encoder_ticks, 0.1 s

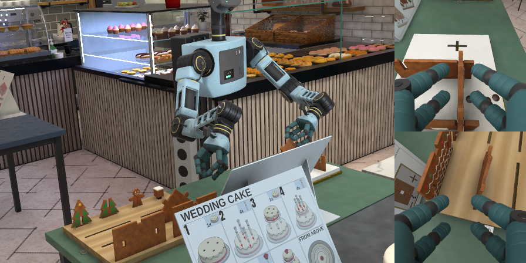R joints 13 33 21 94 -11 -101 151, 412 -631 131, -1 -63 -77, -100 2 0, 23, tips 19 -20 131, 19 20 131, -19 20 131, -19 -20 131. L joints 45 7 -50 68 90 -71 20, 470 -126 109, -22 -82 -53, -97 26 0, 23, tips 18 20 131, 19 -20 131, -19 -20 131, -19 20 131. Torso joints 714. Base. Camera 1362 -1930 736, -58 77 -28, 81 59 -5
2193,2423,2287,3116,1928,901,3767,23,19,-20,131,19,20,131,-19,20,131,-19,-20,131,2559,2123,1479,2820,3072,1244,2273,23,18,20,131,19,-20,131,-19,-20,131,-19,20,131,714,0,0,2048

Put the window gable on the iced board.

2216,2453,2343,3000,1895,936,3798,24,19,-20,131,19,21,131,-19,20,131,-19,-21,131,2545,2202,1538,2915,3121,1215,2307,24,18,20,131,19,-20,131,-19,-20,131,-19,20,131,714,0,0,2048
